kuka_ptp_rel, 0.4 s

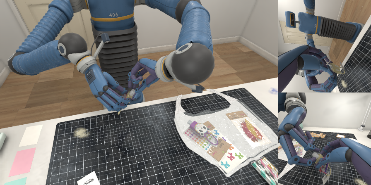R joints 72 34 -50 99 -127 64 -104, 872 -47 914, 9 69 -72, 99 -14 -1, 30, tips 14 16 145, 23 61 142, 6 61 142, -10 68 138. L joints 102 10 -88 40 143 -114 -146, 876 -20 938, -12 -56 -82, 99 -1 -14, 34, tips 15 -17 144, 23 -66 143, 6 -66 142, -9 -31 70. Torso joints 221. Camera 1247 -86 1290, -71 16 -69, 23 97 -1

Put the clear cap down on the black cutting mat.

R: PTP_REL {A1 0.40, A2 -0.03, A3 0.11, A4 0.10, A5 0.09, A6 0.31, A7 0.06}
R: GRIP(15.0)
L: PTP_REL {A1 3.10, A2 -0.66, A3 -7.48, A4 -0.42, A5 4.27, A6 -0.19, A7 -6.02}
SET_torso({t1 -3.1})
